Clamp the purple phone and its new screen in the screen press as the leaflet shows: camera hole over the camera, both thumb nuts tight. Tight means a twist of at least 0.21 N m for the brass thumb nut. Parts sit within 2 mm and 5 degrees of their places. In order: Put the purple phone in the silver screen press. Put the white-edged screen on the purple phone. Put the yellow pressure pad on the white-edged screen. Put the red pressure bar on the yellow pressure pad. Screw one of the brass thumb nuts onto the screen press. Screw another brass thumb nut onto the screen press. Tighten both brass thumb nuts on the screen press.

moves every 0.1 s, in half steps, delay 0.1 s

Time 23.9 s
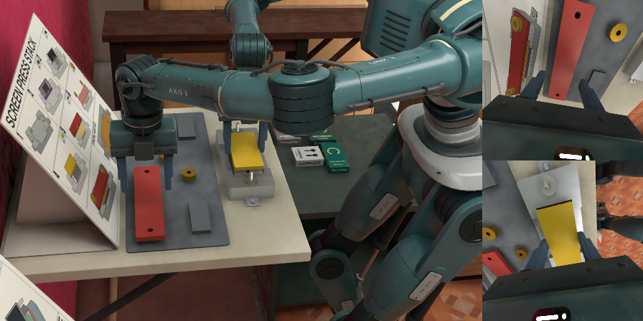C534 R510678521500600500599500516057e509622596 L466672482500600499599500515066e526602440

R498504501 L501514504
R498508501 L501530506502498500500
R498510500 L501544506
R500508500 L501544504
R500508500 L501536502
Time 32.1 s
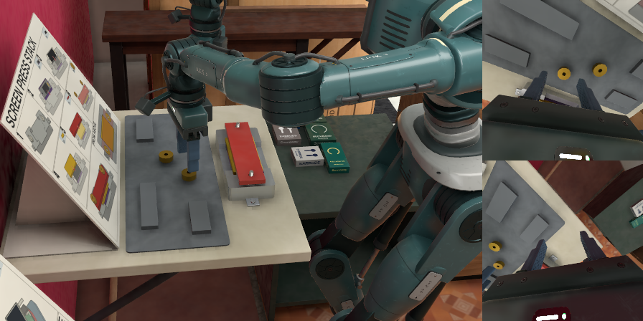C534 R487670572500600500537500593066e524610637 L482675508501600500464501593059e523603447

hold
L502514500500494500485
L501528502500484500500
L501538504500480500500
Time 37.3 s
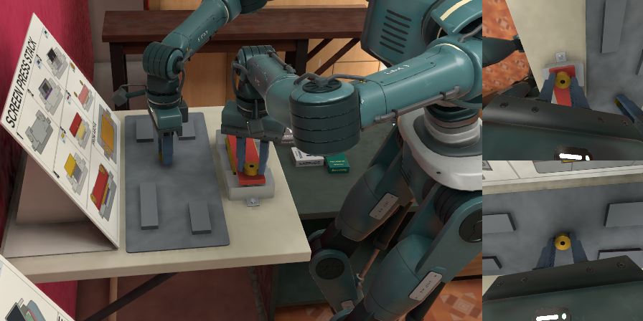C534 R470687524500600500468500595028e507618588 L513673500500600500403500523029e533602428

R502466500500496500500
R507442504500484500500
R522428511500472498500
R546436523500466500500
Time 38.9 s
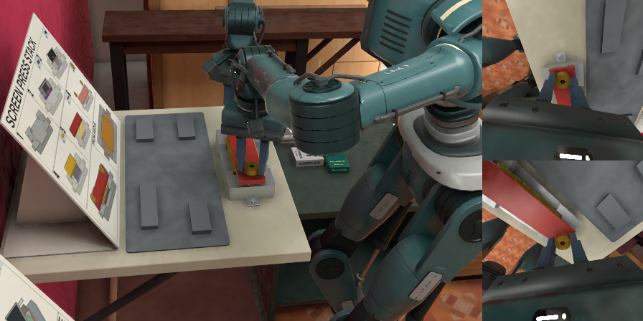C534 R506672542500600500411500546028e512611617 L513673500500600500403500523029e533602428

hold
R500504500
R500508498
R500512498
R500512500
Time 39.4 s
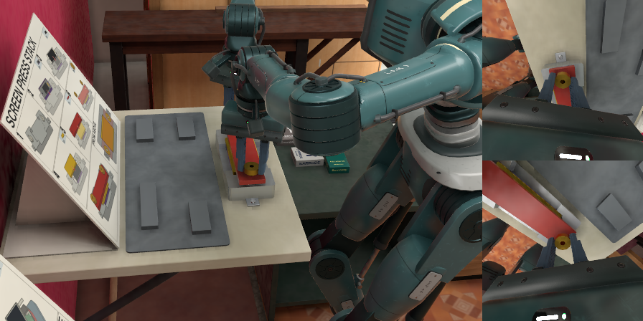C534 R506673542500600500411500546028e512611617 L513673500500600500403500523029e533602428

R500510500
R500508500
hold
hold
R498504500500528500500 L500504500500526500500
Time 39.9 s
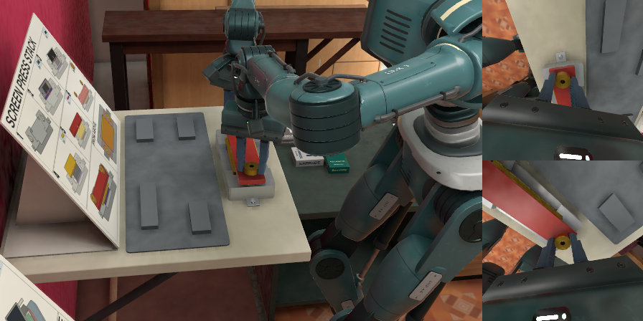C534 R506674542500600500411500546028e512612617 L513673500500600500403500523029e533602428

R498504500500558500500 L500504500500556500500
R500504500500586500500 L500504500500586500500e497490503
R500504500500604500500 L502504499500604498500
R500504500500612500500 L500504498500614498500
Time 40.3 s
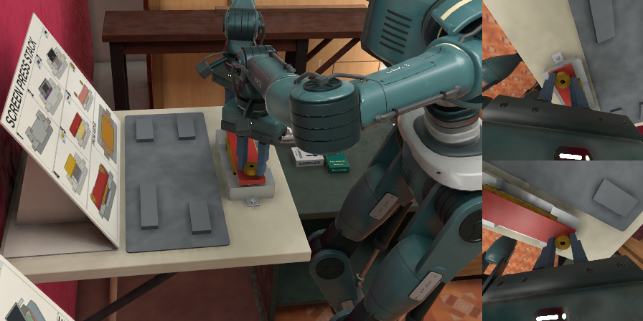C534 R506674542500600500433500574028e512614617 L513673499500600500416500554029e533601429

R500502500498614500500 L500504498500614500500
R500502500498616500500 L500504498500614500500e497488505
R500502500498616500500 L500504498500616498500
R500502500498614500500 L500502498498616500500
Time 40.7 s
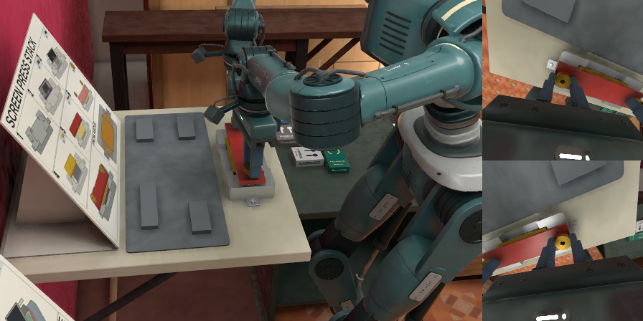C534 R506674542500600500507500600028e513617617 L513673499500600500480500598029e533599429

R500502500498614500500 L500502500498614500500
R500502498498614500500 L500502500500614498500
R500502498498614500500 L500502500500614500500e500488502
R500502498498614500500 L500502500500614500500
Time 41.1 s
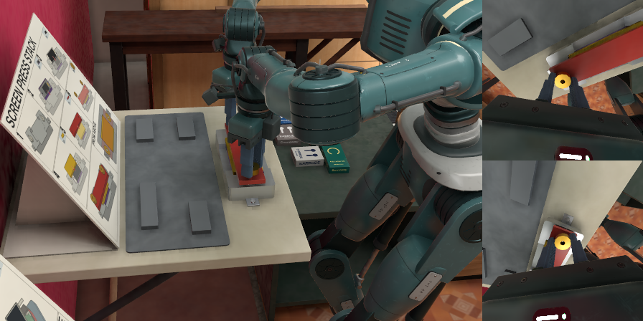C534 R506674543500600501578500563028e514620616 L513673499500600500558500581029e532598429

R500502498498614501500 L500502500500614500500
R500502498498614501500 L500502500500614500500
R500502498498612501500e506516501 L500502500498614500500e497492503
R500502498498614501500 L500502500498614500500
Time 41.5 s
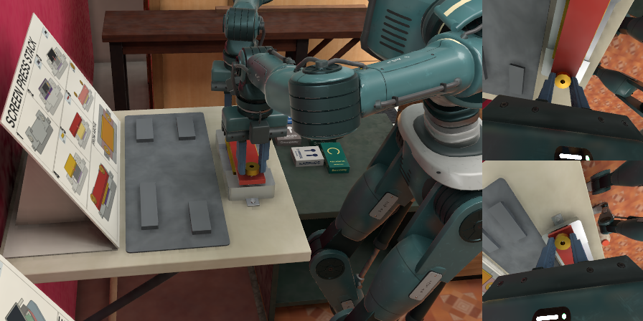C534 R507674543500600501599500487028e515624616 L513673499500600500599500513029e532597429

R499502498498614501500 L500502502500614500500
R499502498498614500500 L500500502500614498500e500494502
R499500498498614500500 L500500502500616498500
R499500498500614500500 L500500502500614500500e497492503
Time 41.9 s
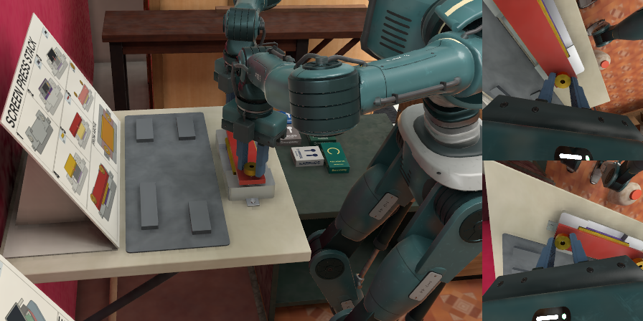C534 R507674542500600500559500419028e517628616 L513673499500600500578500437029e532595430

R499500498500614502500e507502497 L500500502500614500500
R498500500500614502500 L500500502500614500500
R498500500500614500500e502510499 L500500502500614500500
R498500500498614500500e500496502 L501500502500614500500
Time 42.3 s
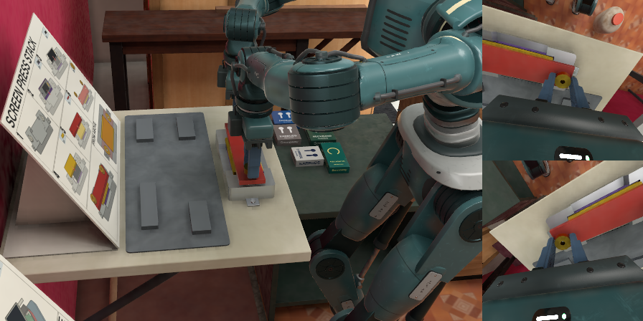C534 R507674542500600500482500402028e518631615 L513673499500600500508500400029e532594430

R498500500498614500500 L501500502500614500500
R498500500500616500500 L501500502500614500500e499492504
R498500500500608500500e509522496 L501500502500608500500
R500500500500568500500 L501500502500570500500
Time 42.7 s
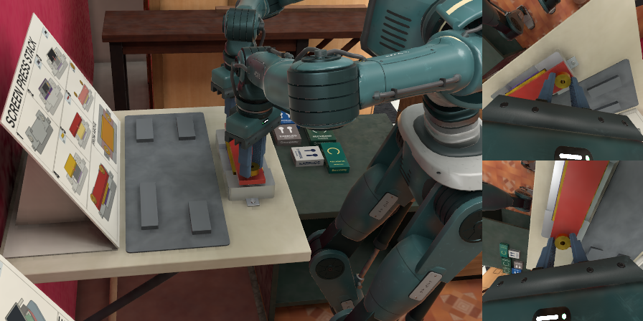C534 R507674542500600500416501446028e518633614 L513673499500600501433500426029e532593430

R500500500500528500500
hold
hold
L500500500500500500500
